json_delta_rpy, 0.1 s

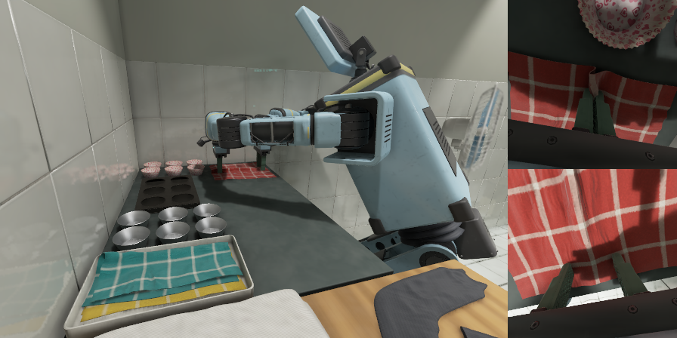R 532 25 20, 1 0 -100, 82 -58 1, 55. L 644 188 13, 0 0 -100, 82 -58 0, 2. Base. Camera -128 909 357, 59 -75 -30, -78 -63 3

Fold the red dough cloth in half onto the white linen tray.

{"right": {"position": {"x": 0.4, "y": 0.8, "z": -2.0}}, "left": {"grip": 0.00}}
